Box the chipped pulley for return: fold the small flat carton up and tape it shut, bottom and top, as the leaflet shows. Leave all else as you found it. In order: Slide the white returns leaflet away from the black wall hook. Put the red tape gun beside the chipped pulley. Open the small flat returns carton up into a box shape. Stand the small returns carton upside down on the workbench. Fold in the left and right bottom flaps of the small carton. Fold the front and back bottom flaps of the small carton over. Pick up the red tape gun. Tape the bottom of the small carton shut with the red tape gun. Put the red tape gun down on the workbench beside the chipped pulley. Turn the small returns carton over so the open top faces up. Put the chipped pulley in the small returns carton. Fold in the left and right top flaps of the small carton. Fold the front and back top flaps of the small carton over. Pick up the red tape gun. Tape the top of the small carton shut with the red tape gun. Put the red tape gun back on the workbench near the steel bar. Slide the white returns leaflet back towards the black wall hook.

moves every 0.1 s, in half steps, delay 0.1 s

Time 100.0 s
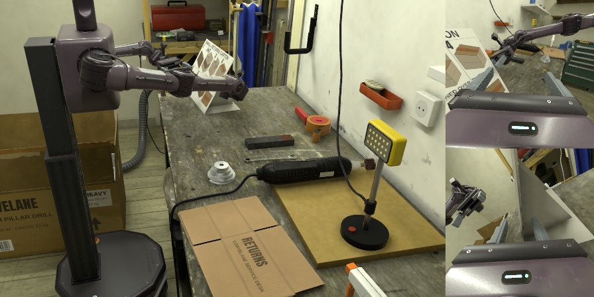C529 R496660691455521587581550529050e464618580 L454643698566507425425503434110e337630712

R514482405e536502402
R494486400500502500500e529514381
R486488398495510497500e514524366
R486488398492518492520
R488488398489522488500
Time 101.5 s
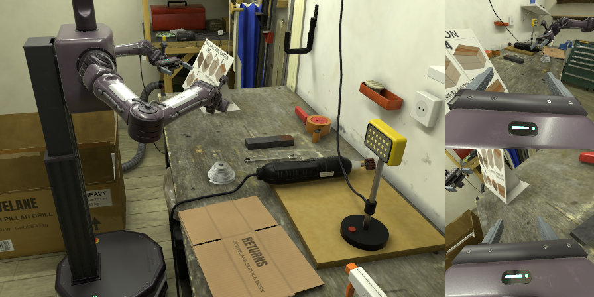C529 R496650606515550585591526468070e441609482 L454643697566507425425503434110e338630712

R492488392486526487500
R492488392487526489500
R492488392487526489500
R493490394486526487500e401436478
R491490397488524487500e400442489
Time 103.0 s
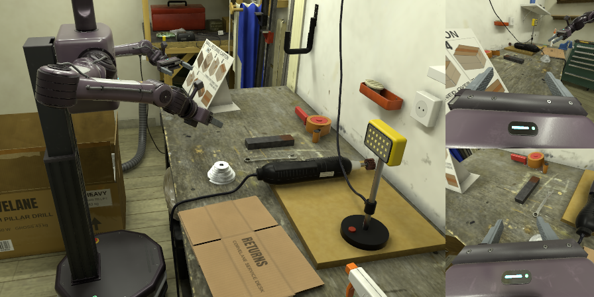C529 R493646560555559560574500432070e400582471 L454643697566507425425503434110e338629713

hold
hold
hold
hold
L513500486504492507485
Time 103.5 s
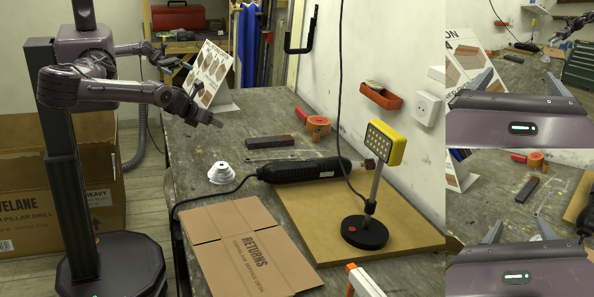C529 R494646560555559560574500432070e401582471 L454643697566507425425503434110e338629713

L534504470507484519500
L554504455512474528500
L568506445515464535500
L575506439516456537500
L571504440515456535500
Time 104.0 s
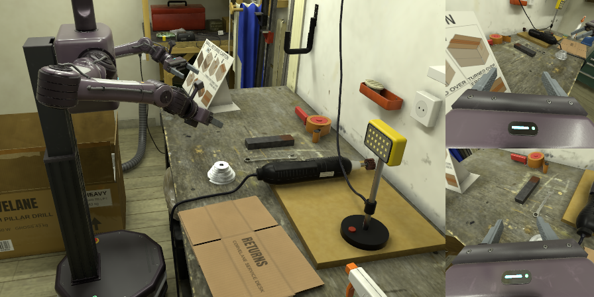C529 R494646560555559560573500432070e401582471 L470645685578534447446493416095e342633713

L554502455512464528500
L537502469509472518500
L529504476508476514500e557478526
R496498501 L527502476506478515500e569500517
L529502476506478515500
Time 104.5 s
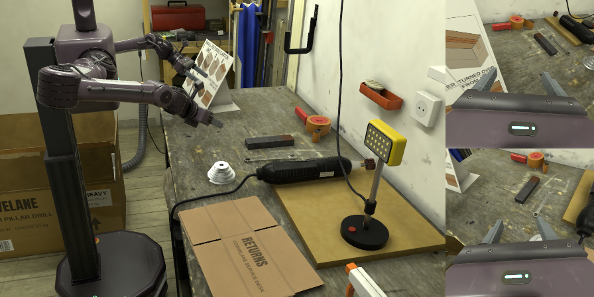C529 R494646560555559560574500432070e401582471 L481646677580552471470493405095e354626721

L532502473508476514500
L535502468508474516500
L537500468508474516500
L536498470508476514500e628510468
L530498471507476513500e618486469
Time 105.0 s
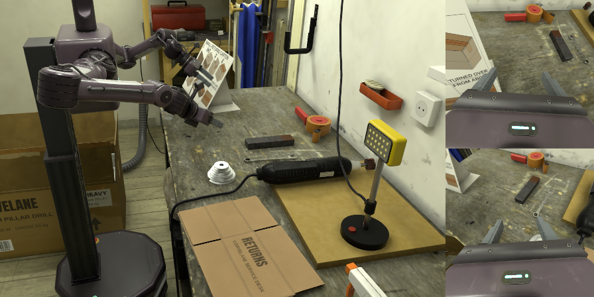C529 R494646560555559560574500432070e401583471 L492647668575566495496497400095e389634716

L518496483506482507500e579482479
L505496495
hold
hold
hold
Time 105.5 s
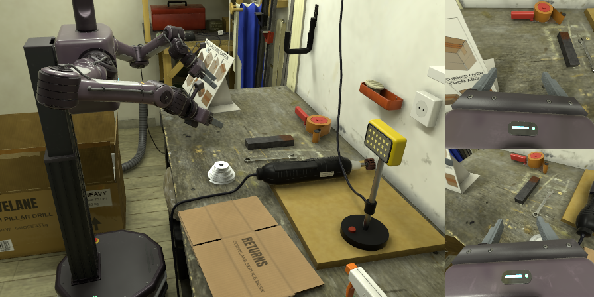C529 R494646560555559560574501432070e401582471 L495646665573568503504500400095e399631713

L500500500501500502500
B500500499
B500500494
B500500486
B500500477
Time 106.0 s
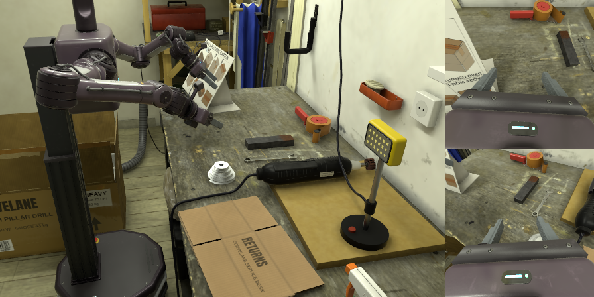C529 R493646559555559559573501431070e400583471 L496647664573569502503500400095e401631713

B500501469
B500501461
B500501453
B500500446
B500501440
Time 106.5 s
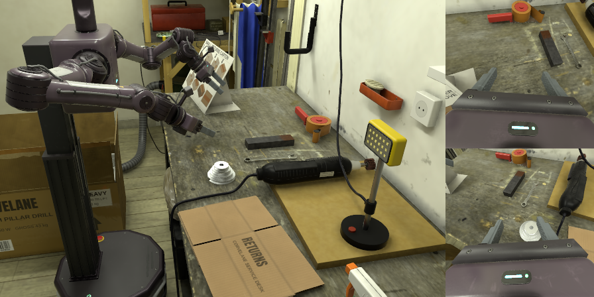C529 R486646539565559549560500420070e378582468 L506647642572568490486500401095e421631706

B500501435
L496498501 B500501430
B500501425
B500501422
B500501420
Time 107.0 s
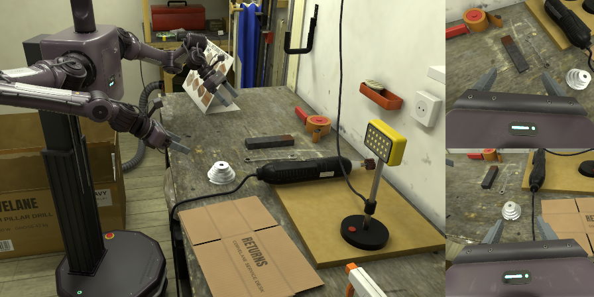C529 R466646510575559530536501407070e344582470 L513647604567568471460500409095e449631688

B500501420
B500501419
B500501420
B499501421
B499501424
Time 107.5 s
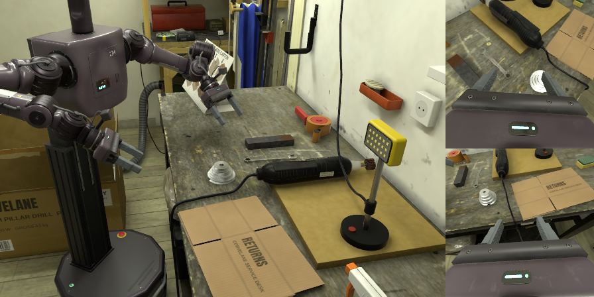C529 R439646487581559508509501400070e314582481 L510647564556569453436500423095e470631666

B500501427
B500501432
B500501437
B500501444
B500501450
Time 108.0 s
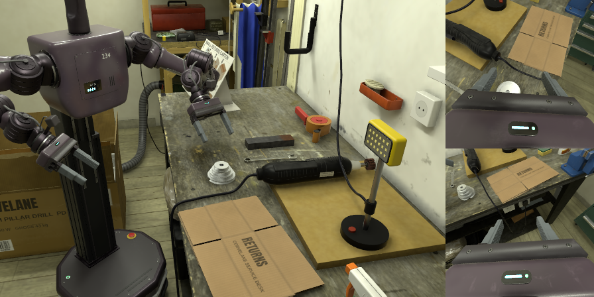C529 R408646472580559487483501401070e285582500 L497647529542568440418500442095e485631637

B500500457
B500500464
B500500473
B500500482
B500500491
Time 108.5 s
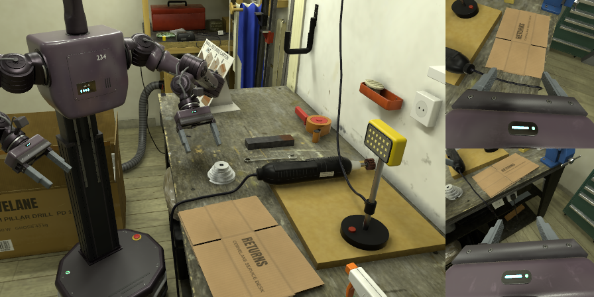C529 R391646468577559476469501405070e272582514 L487647512533568435411500454095e490631618

hold
hold
hold
R499508502e501512496 L499508502e499510498
R499526502e501530496 L499526502e499528498
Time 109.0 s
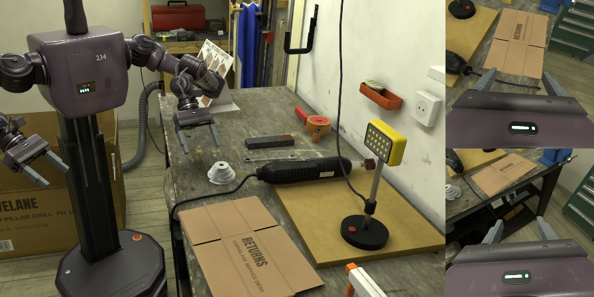C529 R390646468577559475469500405070e270582516 L486647511533568435411500455095e491631616

R501540502e503542495 L499540502e500542500
R501546502e503546495 L501546502e498546501
R499544502e501546496 L501544502e498544501
R499536504e501542498 L501536504e499540498
R499522504e499532498 L499522504e501528496
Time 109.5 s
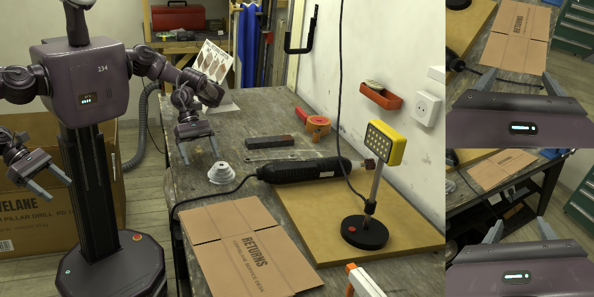C529 R390659468577559475469501405070e270594516 L486659511533568435411500455095e490643617

hold
hold
hold
hold
hold
L512500522e508486529
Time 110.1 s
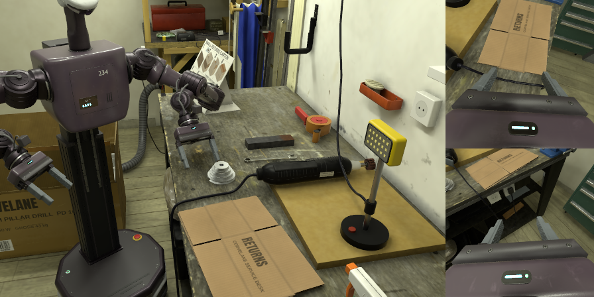C529 R390660468577559475469501405070e270596516 L486660511533568435411500455095e490645616

L528500542e515468564
L544500567e512446602
L555502583e500440624
L561502591500496500500
L561502591500492500504
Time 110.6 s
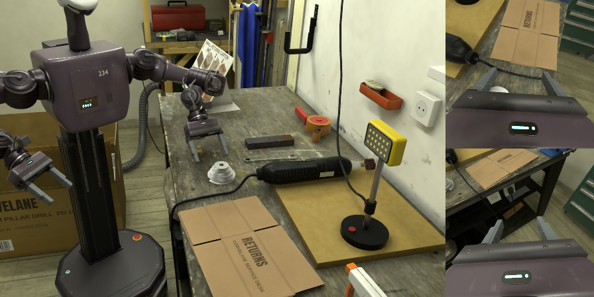C529 R390660468577559475469500405070e270596516 L497661526533569435411500455095e491631644

L561502589500490500500
L561504589501490502500
L561502589501490502500
L561500591500490500503
L561502591502490499497e441396544
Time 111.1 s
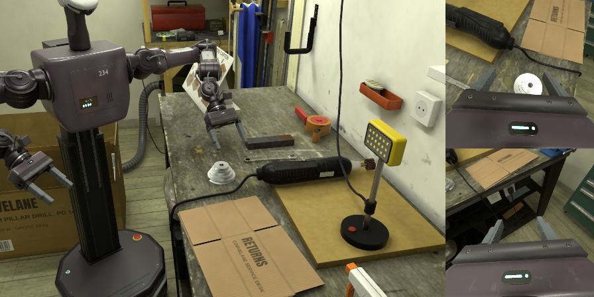C529 R390660469577559475469500405070e270596516 L514662550538569439416499446099e478600669

L563502591500490500500e444424531
L565502590500490500500
L563502591500490500500
L561502589499488498500
L559502592500488500500
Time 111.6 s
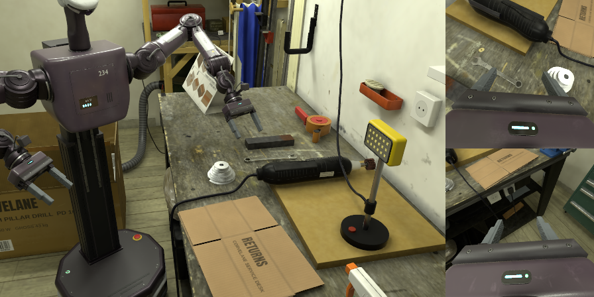C529 R390660468577559475469500405070e270597516 L531663575544569443421500439096e465584675

L561502591500490500500
L561502589500490500500
L560502588500490500500
L561502589499488498500
L561502589501488498500
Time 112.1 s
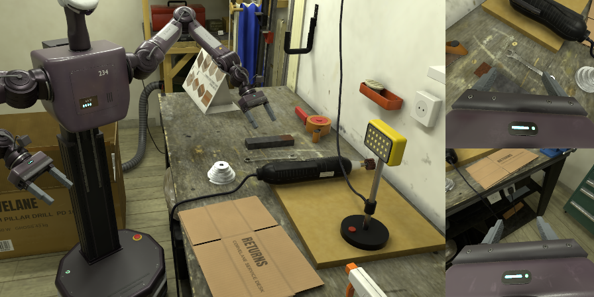C529 R390660469577559475469500405070e270597516 L547664597549570447427499432096e460580676

L561502591502490499500
L559502590500490500500
L559502590499488498500
L561502589499488498500
L559502590500490500500e517526502
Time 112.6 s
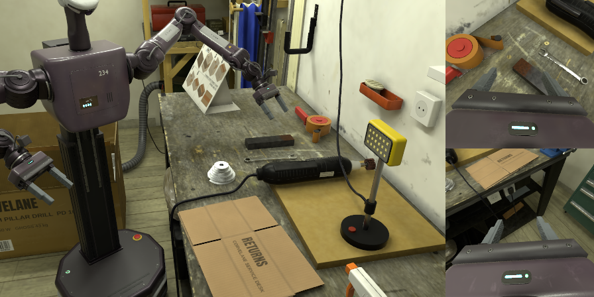C529 R390660469577559475469500405070e270597516 L564665622555569453434500425096e461581676

L558502588499490498500
L560506588499488498500
L558508588499488498500
L558510588499490498500
L558512588
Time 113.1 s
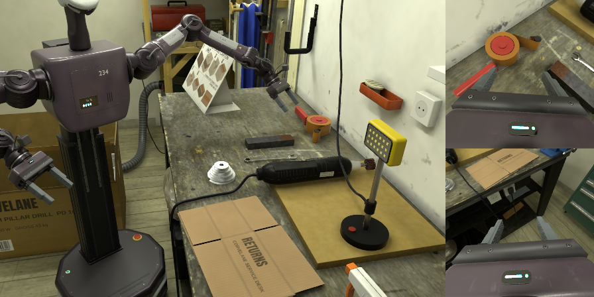C529 R390660469577559475469500405070e270596516 L581667646559569458442500418096e467589675

L555514583
L544512567
L531506548
L513500527
hold
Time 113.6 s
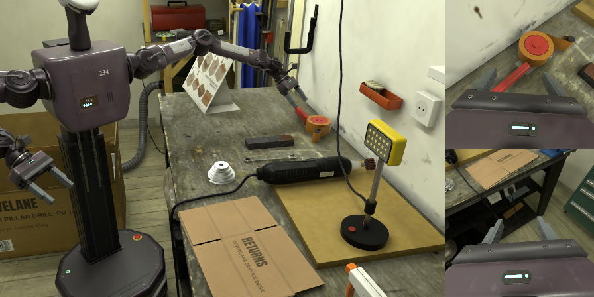C529 R390660469577559475469500405070e270596516 L595671666560568459444500417096e478603669

hold
hold
L498498501
hold
hold
